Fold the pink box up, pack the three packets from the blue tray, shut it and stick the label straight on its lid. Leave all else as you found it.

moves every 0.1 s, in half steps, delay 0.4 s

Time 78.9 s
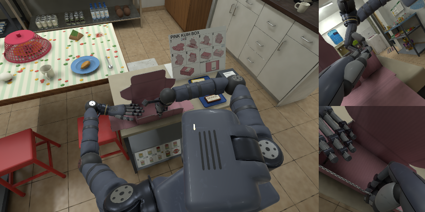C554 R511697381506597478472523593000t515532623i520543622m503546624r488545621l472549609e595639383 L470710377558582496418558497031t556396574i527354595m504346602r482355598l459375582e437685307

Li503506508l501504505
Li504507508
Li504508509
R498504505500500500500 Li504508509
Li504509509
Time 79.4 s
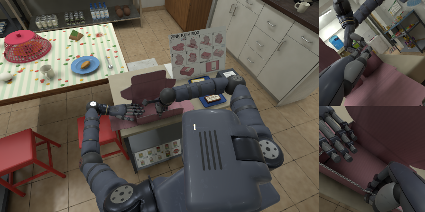C554 R511697381506597478472523593000t516532623i520544623m503546624r488546621l472549609e595639383 L471711380559581503419559503033t556396574i524351589m504346602r482355598l460377585e438685308

hold
L503532496i504508507l499504505
Li504507506
R498502505500500500500 Li504506506l499506506
Ll499507508
R498504505 Li502505505
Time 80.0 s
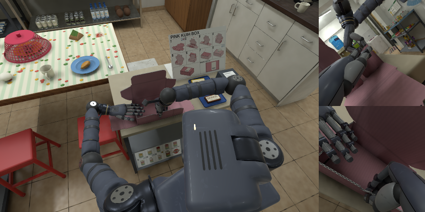C554 R511697381506597478472523593000t516532623i520544623m503546624r487546621l472549609e595639383 L471711380559581504419559504030t556396574i526357596m504346602r482355598l461376584e438685307

Li502504505l499505506
R499502503500500500500
Ll500507507
Li501504505
hold
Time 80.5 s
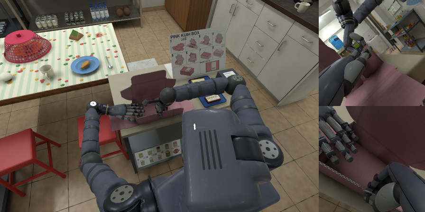C554 R511697381506597478471522593000t516532623i521544623m503546625r487546621l472549609e596639383 L471711380559581504419558504029t556396574i528359597m504346602r482355598l460376584e438685307

Ll500505506
Rt502518494i499492497m502495497r501498499 Ll500506506
Rt500502500i500499500m500499500r500499500 Ll500505506
Rt500499500i500501500m500501500r500501500l500502500 Li502506507l500505505
Rt500498500i500503500m499503500r500503500l500503500 Ll500504505
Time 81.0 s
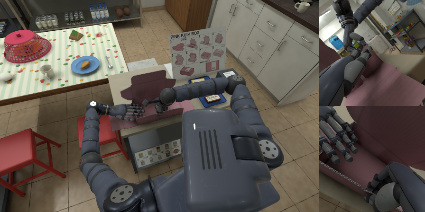C554 R511697381506598479471522593000t516533623i521545623m503546625r487546621l472549609e596639383 L471711380559581504419559504030t556396574i527356596m504346602r482355598l460378586e438685307

Rt500497499i500507501m499504499r500504500l499504500 Li501506507l500504505
Rt500494500i501512501m499511500r500510500l499510501 Li501506507
Rt500489501i501519502m499517501r499519501l500518500 Li501506508l500505505
Rt500494501i500516501m501516501r500514500l500514500 Ll499504505
Rt500499500r500507500l501511499 Ll499504505
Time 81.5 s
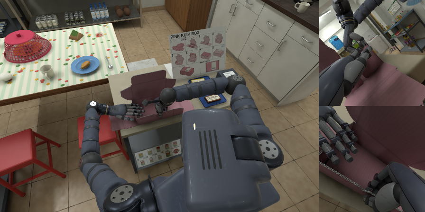C554 R512697381506598479471522593004t516529623i521548624m502549625r488549621l472551609e596639383 L471711380559581504419559504030t556396574i527356596m504346602r482355598l460377585e438685307

Rt500503500i500504500m502506500r501506500l501506500 Ll500505505
R498504505i500502500r500505500 L503536496493500508500l500505505
Li502510511l500505505
Li502510511
hold
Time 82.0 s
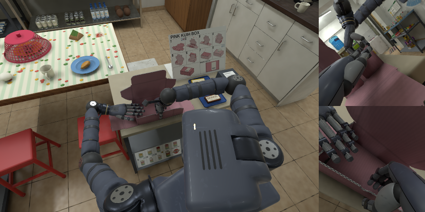C554 R512697381506598479471522593030t516522624i521567625m503567625r487564622l472569609e596639383 L471711380559581503419559504031t556396574i527354594m504346602r482355598l460376584e438685307

Li502510510
Ll500503503
R501494502496502497500
R505476497496504497500 Li503509509
R507460497 Li503508509l500504504
R506450499
R502454504504498500500 Ll500504504
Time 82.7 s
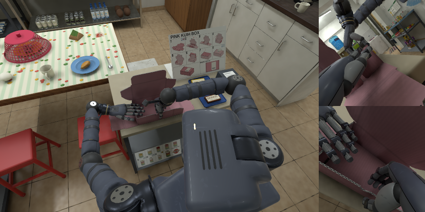C554 R511697381506597479471522593030t516524624i521569625m504569625r487569622l472572609e596639383 L471711380559581503419559504030t556396574i526356596m504346602r482355598l460378586e438685307

R494464512516496506500 Li503510511
R491472518528492513500
R487470524541486516500e514478498 Li502511512l499503504
R486466527549484519500 Li502512513
R483464526550484521500 Li502512513l499503504
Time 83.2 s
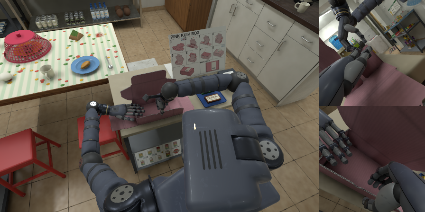C554 R513686380506598479473522594030t516524624i521569625m504569625r487569622l472572609e597634383 L471712380559581503419559503031t556396574i527355594m504346602r482355598l461379586e438685307

R483466530550486521500 Li502512512l499502503
R482468537552486522500 Li502512512l499502502
R480474547550488521500e515508499 Li502512512
R476484562543494522500e509514500
R475494574535498519500e503522501 Ll500502503
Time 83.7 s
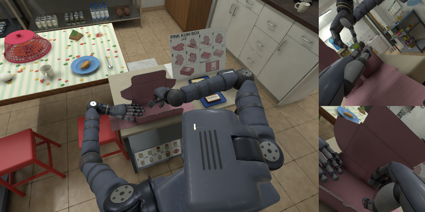C554 R509677387491598517461481590030t516524624i521569625m504569625r487569622l472572609e600630383 L471711380559581503419559503030t556396574i527356596m504346602r482355598l460378586e438685307

R474506576523498511500e498524501
R475512574512500506500e492516502
R477522568e487514501 Ll500503504
R479528563498500501500e492512502 Li502510510
R484530554495500498500m500503501 L500536496
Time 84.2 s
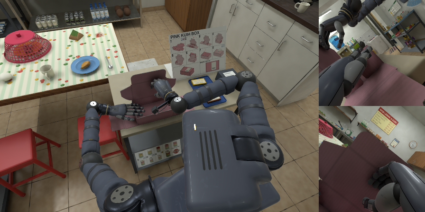C554 R503669402471579554462438569030t516524624i521569625m504569625r487569622l472572609e603633383 L471711380559581503419559503030t556396574i527357597m504346602r482355598l460377585e438685307

R487524539 Li502509509l501504505
R492514521
R495506509m500504502
Rm500505502 Li502509509
Ll501504505
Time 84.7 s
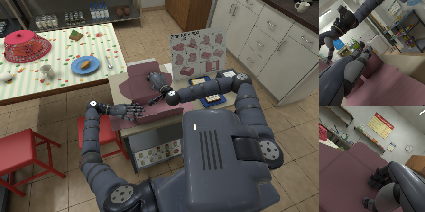C554 R498674418469576557464435567029t516524624i521569625m504567624r487569621l472572609e601636383 L471711380559581503419559504029t556396574i527358598m504346602r482355598l459375582e438685308

Li502508509
Rm500505501
Ll501505505
R500500496499496498500
R509488478499488498500m500503501 Ll501505505
R519478456497480499500m500502501e548478493 Li501512512l501505505
R526474442494474496500m500500501e561468489 Ll501503503
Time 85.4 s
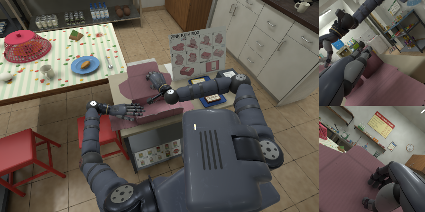C554 R497675420469576557464435567030t516524624i521569625m504569625r487569622l472572609e600637383 L471711380559581503419559503031t556396574i527355595m504346602r482355598l460376584e438685308

R532480436489466490500e571458482 Li501512512
R537492434481458483500m500498500
R551504440477456475500m500497499 Li502511511l499502503
R571512458479460474500
R585514480483466477500e588444447 Ll499502503
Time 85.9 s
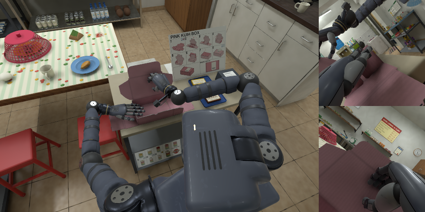C554 R501671411463578551454437562031t516524624i521569625m504572626r487569622l472572609e609633382 L471711380559581503419559503030t556396574i527356596m504346602r482355598l461380587e438686308

R591516497486474480500e577444444
R591516506489480481500e565452445 Li502510510
R584516509491482482500e554468450
R578514512492484484500e548484455
R576514511492484484500e551518463
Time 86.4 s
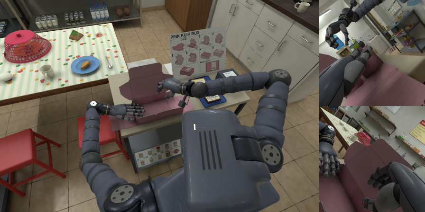C554 R521672395468592522421461547030t516524624i521569625m504569626r487569622l472572609e636617369 L471711380559581503419559503030t556396574i527357597m504346602r482355598l461377585e438685307

R578514510492482484500e554548465
R585518506491480482500e552558465 Li502509510l499504504
R590520508491480480500e544550466
R585528520491476482500e530532475 Li502510511l499504504
R574540536493474486500
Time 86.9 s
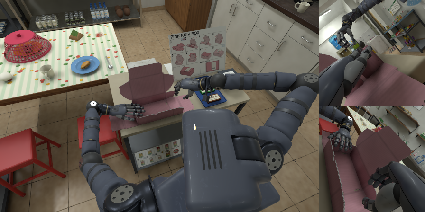C554 R542675396478597513411475537030t516524624i521569625m504569626r487569622l472572609e648615359 L471711380559581503419559503030t556396574i527357597m504346602r482355598l460377585e438685307

R554552554496474491500
R532560567496476497500 Li502511512l500502503
R512556563498480501500
R504546551501484502500
R500528533503490501500 Ll500503504
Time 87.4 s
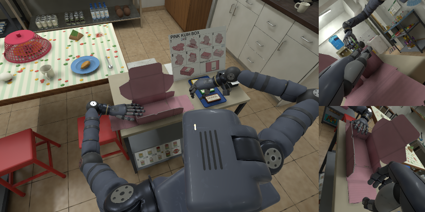C554 R568683401492600502402492517030t516524624i521569625m504569625r487569622l472572609e657627353 L471711380559581503419559503031t556396574i527355595m504346602r482355598l460379586e438685308

R499512516 Ll500503503
R498504505 Ll500504504
Li502511511l500506507
Li502511511l500507508
Li502511510l500504504
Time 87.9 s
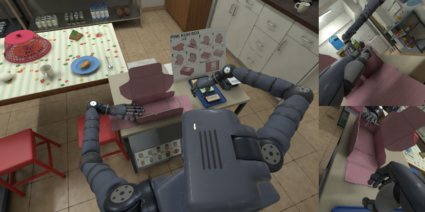C554 R571694414491600500400491502030t516524624i521569625m504569625r487569622l472572609e650630360 L471711380559581503419559504031t556396574i527355595m504346602r482355598l460376584e438685308

Li502511510l500507506
R496504506 Li502510509
R495506509 Li502508507l500503502
Li502506506l500502501
Li502505505l500502500
Li502504505
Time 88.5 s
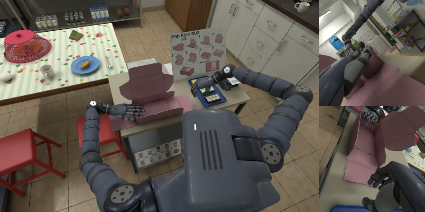C554 R571694414491600501400491502030t516524624i521569625m504569625r487569622l472572609e650630360 L471710380559581504419558504028t556396574i526360601m504346602r482355598l460378586e438685307

Li502506506l500505503
Rt509505501i500509501m500502501
Rt534521495i502527500m500516504r500510502l499502500 Ll500501501
Rt549540481i504552489m500549500r498529502l496512499 Ll499500500
Rt542555464i505558477m500565488r496558489l491531492 Li503510511l500501501
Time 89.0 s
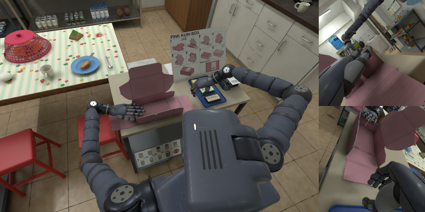C554 R571694414491600501400491502030t516524624i521569625m504569625r487569622l472572609e650630360 L471711380558581503419558503030t556396574i526356596m504346602r482355598l460379586e438685307

Rt510560456i503542477m501559478r496556481l490543480 Ll499501501
Rt491544466r497544475l492536479 Ll499501502
Rt486522483i501509491l497518487 Li502511512l499500501
Rt491507496i501507493m500509491r500510491l499507493 Li502512513l500501503
Rt496502499i501505495l499504496
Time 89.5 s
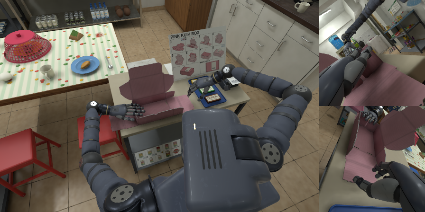C554 R571694414491600501400491502041t570570600i525627612m504626623r484613620l466593606e650630360 L471712380559581502419559503031t556396574i527355594m504346602r482355598l461379585e438685307

R490512520r500501499 Li502512513l500504505
R478526543 Li502513513l499503504
R468540564l500501499e442510550
R460548574l500501498e430518553
R453546555500498500500 Li502512512l500504505
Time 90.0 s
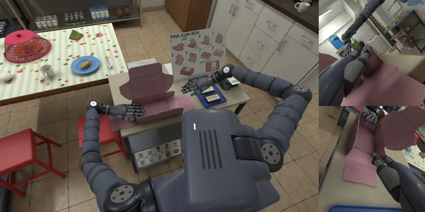C554 R571694415491600501400491502030t556603575i527643597m505653603r483645598l460623586e649631362 L471711380559581503419559503030t556396574i527356595m504346602r482355598l460376584e438685307

R448540527 Ll500504505
R449530500l500501499e473520517
R454526482l500501499e490514507 Ll500505505
R475518465 Li502511511
R497508451l500501498
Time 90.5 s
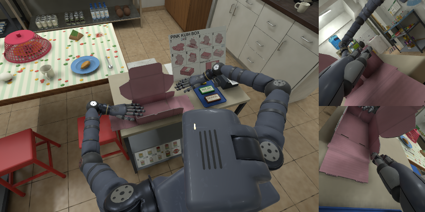C554 R561705429491600500400491501030t556604574i527643597m505653602r482645598l460623586e633636373 L471711380559581503419559503030t556396574i527357597m504346602r482355598l460376584e438685307

R507502444500496500500
R501502442500488500500 Li501511512
R491502449500480500500l500501499
R486502460500476500500i503500500 Ll499502502
R507494472497474499500e505496496 Li501512513
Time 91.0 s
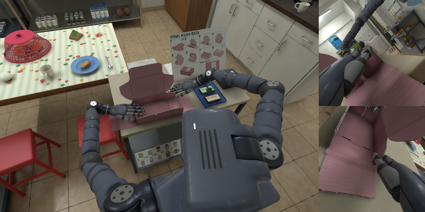C554 R554709420491600500400491501030t556604574i526643597m505653602r482645598l460623585e637636371 L471711380559581503419559503030t556396574i527357597m504346602r482355598l460379586e438685308

R537482480497472499500l499501498e518490487 Ll500501502
R569482496500474500500 Li501512513
R590494508500478500500 Li501512513l500501502
R585504482497486499500i499500500l500501499 Li501512512
R564508443497492499500
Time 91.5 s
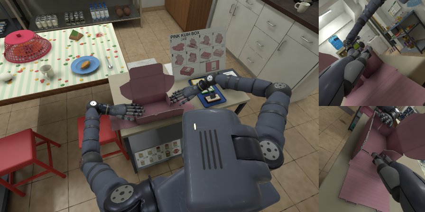C554 R554708408491600499402491485029t556604574i527643597m503652603r482645598l460623585e639636370 L471711380559581502419559503031t556396574i527354594m504346602r482355598l460379587e438685308

R545508417l500502498e561498438 Ll500502503
R533510409l500502498e560498434 Li501513512
R510512422e540502454 Li501512511
R483514444 Ll500504505
R459514469 Li501509509
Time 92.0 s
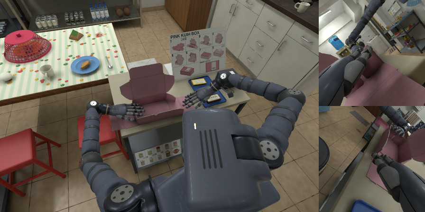C554 R576706399491600497406490468030t556604574i527643597m504653602r482645598l460623586e655637356 L471711380559581503419559504030t556396574i527357597m504346602r482355598l460376584e438685308

R448514487l500499500
R452510516 Ll500504504
R463506544l500499501
R467502557e461494543 Li501510510l500504504e503508496
R467500557e458494542 Li501510510l500504504
